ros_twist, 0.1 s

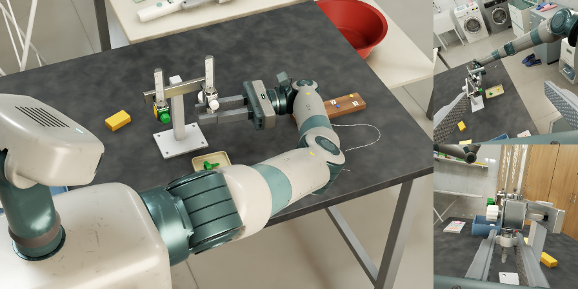R 586 -470 138, 22 98 0, 98 -22 0, 29. L 467 60 584, -21 -83 -52, -95 31 -11, 128. Camera -565 27 1329, 63 -29 -72, -43 -90 -1

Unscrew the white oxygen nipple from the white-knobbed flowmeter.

right_twist: {linear: {x: 0.010, y: -0.007, z: 0.000}, angular: {x: -0.01, y: 0.00, z: -0.61}}
right_gripper: {position: 0.000}
left_twist: {linear: {x: -0.001, y: -0.003, z: 0.000}, angular: {x: 0.00, y: 0.00, z: 0.00}}
left_gripper: {position: 0.128}
